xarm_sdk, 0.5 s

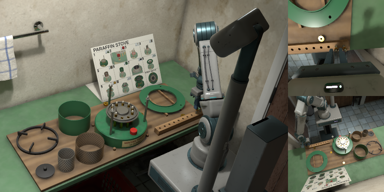R 411 -286 94, -1 0 -100, 3 -100 0, 18. Base. Camera -630 977 1253, 62 -53 -58, -58 -81 12
arm.set_servo_cartesian([411.3, -286.3, 94.0, 179.9, 0.5, 1.6])
arm.set_gripper_position(143)
base.move(0.0, 0.0, 0.0)

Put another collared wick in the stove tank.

arm.set_gripper_position(58)
base.move(0.0, 0.1, 0.0)
